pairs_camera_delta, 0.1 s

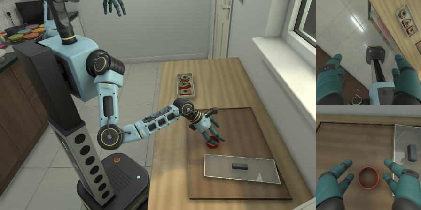R 259 129 955, 72 55 43, 1 61 -79, 70, tips 19 -43 131, 19 43 131, -19 43 131, -19 -43 131. L -249 -538 1241, 10 79 60, 73 35 -58, 112, tips 19 66 131, 19 -66 131, -19 -66 131, -19 66 131. Base. Camera 775, -10 -79 -60

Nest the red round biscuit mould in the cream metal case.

R: position x=+0 y=+8 z=+6 grip=+1 thumb thumb_x=+0 thumb_y=+0 thumb_z=+0 index index_x=+0 index_y=+0 index_z=+0 middle middle_x=+0 middle_y=+0 middle_z=+0 ring ring_x=+0 ring_y=+0 ring_z=+0 | L: position x=+0 y=+0 z=+0 rotation rx=+0.0 ry=+0.0 rz=-0.1
